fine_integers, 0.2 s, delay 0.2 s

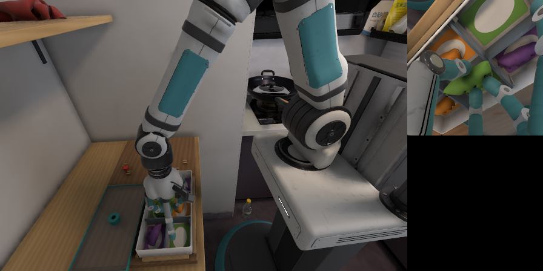R 452 21 101, 1 0 -100, 99 -16 1, 25, tips 0 -21 145, 90 -29 145, 10 14 146, -12 19 146, -93 -30 144. Base. Camera 366 363 598, -7 -81 -59, -99 11 -3
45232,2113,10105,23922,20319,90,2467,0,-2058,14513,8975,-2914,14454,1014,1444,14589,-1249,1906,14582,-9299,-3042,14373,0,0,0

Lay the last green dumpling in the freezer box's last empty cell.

43431,8209,7606,22889,21354,190,981,0,-1670,14429,9004,-2928,14445,774,1078,14342,-1054,1545,14459,-9295,-3008,14346,-5,3,0
